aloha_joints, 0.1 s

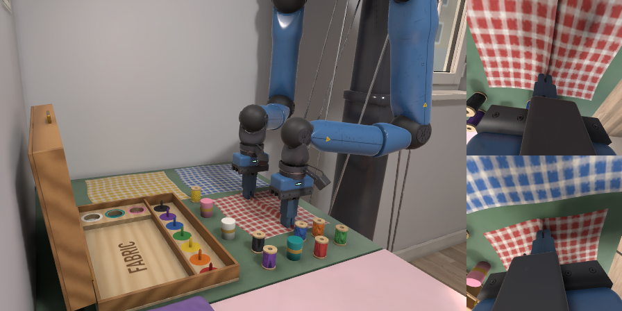R joints -41 -8 106 0 -98 131, 311 -14 13, 0 0 -100, -100 0 0, 2. L joints -11 -20 117 0 -96 -79, 307 171 13, 0 0 -100, -100 0 0, 2. Torso joints 706. Base. Camera 814 795 410, -46 -84 -29, -88 47 5
[-0.195, -0.348, 2.034, -0.001, -1.682, -1.380, 0.02, -0.718, -0.139, 1.858, 0.000, -1.715, 2.291, 0.02, 0.706, 0.000, 0.000, 0.000]

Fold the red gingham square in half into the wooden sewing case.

[-0.194, -0.351, 2.031, 0.000, -1.679, -1.380, 0.04, -0.717, -0.139, 1.854, 0.001, -1.711, 2.290, 0.00, 0.706, 0.000, 0.000, 0.000]
